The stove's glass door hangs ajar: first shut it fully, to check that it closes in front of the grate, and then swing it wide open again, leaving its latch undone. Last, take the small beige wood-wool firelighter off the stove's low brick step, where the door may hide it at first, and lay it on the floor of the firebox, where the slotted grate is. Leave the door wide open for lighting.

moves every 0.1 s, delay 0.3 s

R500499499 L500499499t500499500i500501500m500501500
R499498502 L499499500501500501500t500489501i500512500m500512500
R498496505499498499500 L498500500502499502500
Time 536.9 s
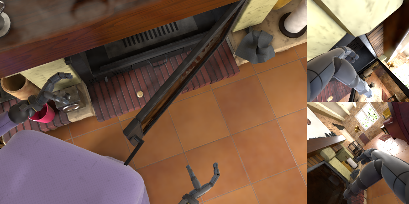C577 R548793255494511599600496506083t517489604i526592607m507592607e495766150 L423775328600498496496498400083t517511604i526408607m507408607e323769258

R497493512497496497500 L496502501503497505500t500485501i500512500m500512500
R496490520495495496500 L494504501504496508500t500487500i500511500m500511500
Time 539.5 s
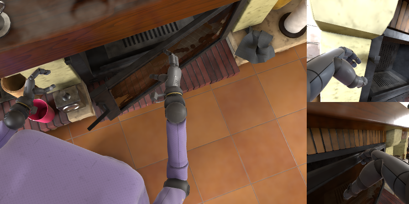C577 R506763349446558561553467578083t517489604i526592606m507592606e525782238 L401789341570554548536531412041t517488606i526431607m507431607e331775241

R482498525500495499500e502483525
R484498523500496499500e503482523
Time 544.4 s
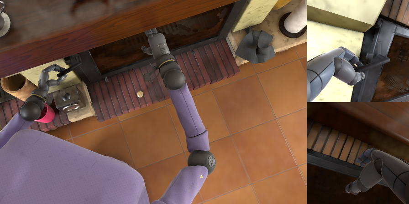C577 R494752368451565559498432573066t517499606i526581607m507581607e543756257 L412792349569554549541527413005t516474605i526453606m507453606e343784250

L500496497
R499498498500500498500 L501496494
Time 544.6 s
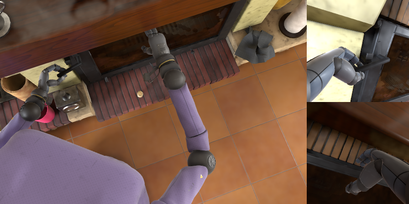C577 R494752368451565559498432573066t517499606i526581607m507581607e543756257 L412792349569553549541527413004t516473605i526453606m507453606e343784250

R499497498500500495500 L504496489501502500500
R499496498501499491500 L507496482501503500500
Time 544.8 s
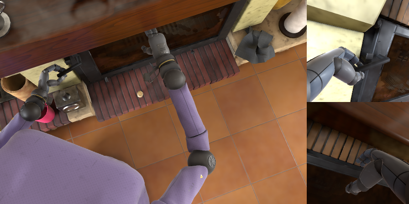C577 R494752368451565559498432573066t517499606i526581607m507581607e543756257 L412792349569553549541527413004t516473604i526453606m507453606e343784250

R499495498502499488500 L511496474500504500500t504475489e497497488
R499495498502499486500 L514496467500505500500e498496484
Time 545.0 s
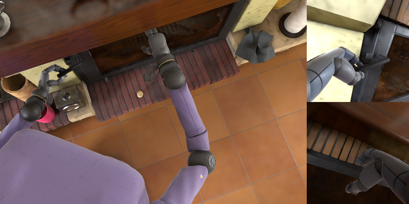C577 R494752368453566559496432573066t517499606i526581607m507581607e543755258 L413792349569553549542527413004t516472604i526452606m507452606e344784248

R499495498501498484500 L515496466500505500500e501497480
R499496498502498483500 L516496465501505500500e503497479
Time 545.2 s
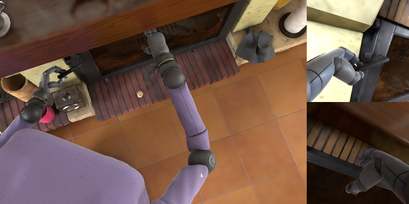C577 R494751368459569559489432572066t517499606i526581607m507581607e544754258 L415792343570553548540527412005t516472604i526452606m507452606e344784245

R499495499502499483500 L517496465501505500500t503472488
R498496499502499483500 L517496467500505500500
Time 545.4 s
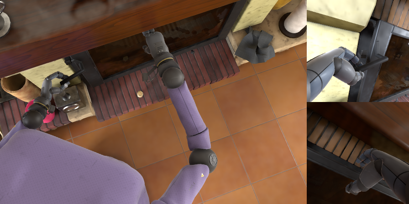C577 R494751368467573559479433571066t517499606i526581607m507581607e545751260 L418792336571553546538526411006t517474605i526452606m507452606e345783239

R497495498502498484500 L516496471500505500500
R498496498501498484500 L513496475500505500500
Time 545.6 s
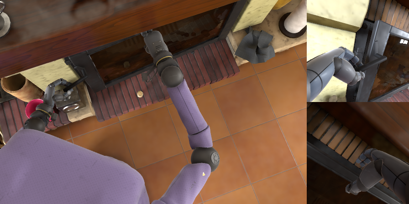C577 R494751368474576560472435570066t517499606i526581607m507581607e545749261 L421792331572553545536527411007t518474605i526452606m507452606e347783233

R499495499502498484500 L510496481t502469486
R498496499502498483500 L506496487
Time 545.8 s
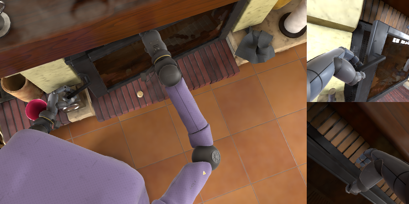C577 R494750368485578561461439569066t517499606i526581607m507581607e546746262 L426792323573553543534527410008t519476605i526452606m507452606e349782228

R498496499502499484500 L503496492501503500500
R498496499501499487500
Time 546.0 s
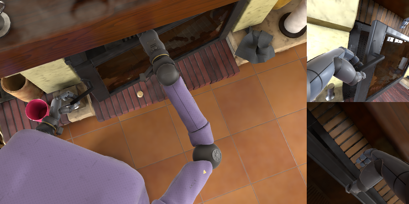C577 R494749368492578561455442568066t517499606i526581607m507581607e546744263 L428792319574553542532526409008t519476606i526452606m507452606e351781225

R498497498501499491500
R499497499501500494500
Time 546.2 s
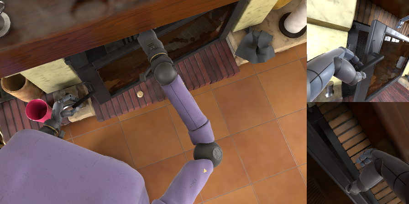C577 R494749368501578563447447566066t517499606i526581607m507581607e546741264 L429792317574553542532527409008t519476606i526452606m507452606e352781223

R500498499500500496500
hold
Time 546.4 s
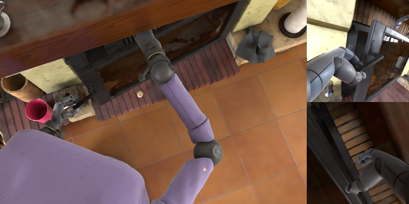C577 R494748368507577563442452565066t517499606i526581607m507581607e546740265 L429792317574553542532527409008t520476606i526452606m507452606e352781223

Lt500469486i500519489
hold
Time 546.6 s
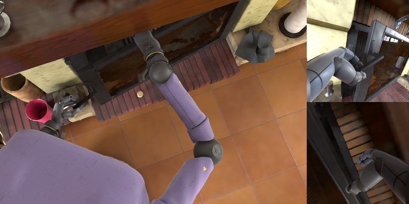C577 R494748368511576564439454565066t517499606i526581607m507581607e546739265 L429792317574553542532527409008t520476606i526452606m507452606e352781223

hold
R499499497501500499500 Lt499483495i500510495m500505498
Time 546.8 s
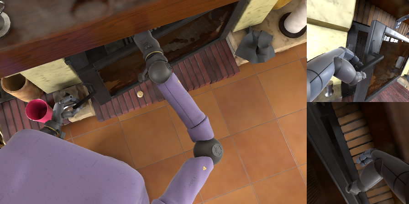C577 R494748368511577563439455565066t517499606i526581607m507581607e546739265 L429792317574553542532527409008t520476606i526452606m507452606e352781223

R498501496502500498500 Lt500499500i500499500m500499500
R497508496501500497500 Lt500502500i500498500m500498500
R497516496501500496500t500506500i500494500m500494500 Lt500503500i500496500m500496500
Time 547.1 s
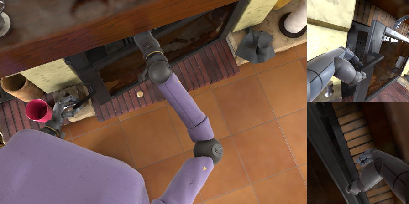C577 R494748368512576564439455565066t517499606i526581607m507581607e546739265 L429792317574553542532527409009t520477606i526452606m507452606e352781223

R498521497t500512500i500488500m500488500 Lt500508499i500487500m500488500
R500522498i500488500m500488500 L498499499t499514499i500478499m500483500
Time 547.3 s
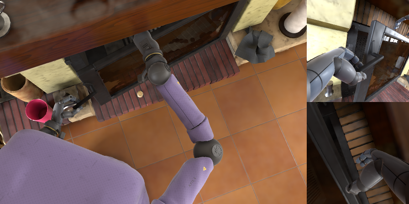C577 R494751367514575565437456565066t517499606i526581607m507581607e546741265 L429792317574553541531527409014t519480606i526450606m507450606e351781223

R500517499t500511500i500488500m500488500 L496499498t498513499i500482500m500485500
R499510500t500510500i500488500m500488500 L493497495t498504500i500490500m500491500
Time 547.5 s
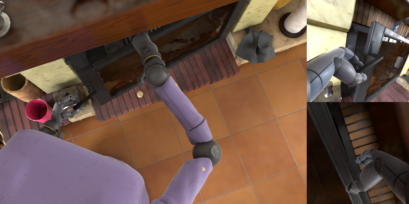C577 R493755366515575565437457564057t517504606i526576607m507576607e545744264 L429791317575553541530527409019t519482606i526447606m507447606e350781224

R500504499t500510500i500489500m500489500 L487494492i500497500
Rt500509500i500495500m500495500 L482494490t499496500
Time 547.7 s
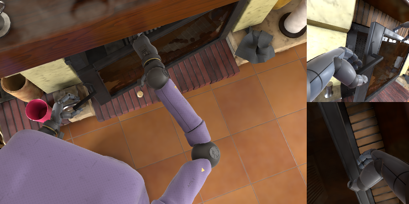C577 R493759366515575565437457564043t517511606i526569607m507569607e544746263 L428791317575553541530527409041t519491605i526434606m507434606e349780224

Rt500500499i500498499m500499499 L479500491
Rt501508497i500493497m500497498 L479506493e485486492
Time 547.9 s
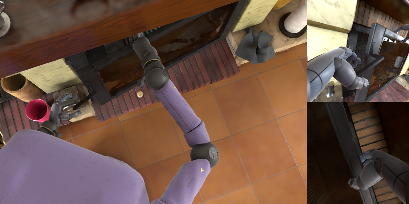C577 R493760366515575565437456564030t517516606i526562607m507562607e544747263 L426790315575553540530527409044t517491605i526431606m507431606e347778222

R501498497t501518495i500486495m500493498 L484507496e490491496
R503498494t500511497i500491497m500496499 L491505498t500499500i500501500e497496497
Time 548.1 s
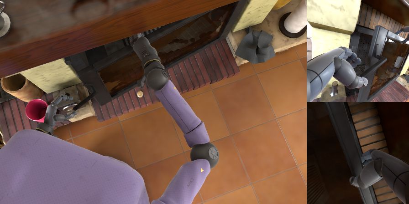C577 R494761366515575565437457564026t517519606i526560607m507560607e544747263 L421790313575553540530527409042t517489605i526431606m507431606e344775219

R506497489500499499500t500513497i500489497m500494499 L496502498i500500501e500499499
R510497483499498498500t501515496i500488496m500494499 L499500498i500500501e500501501
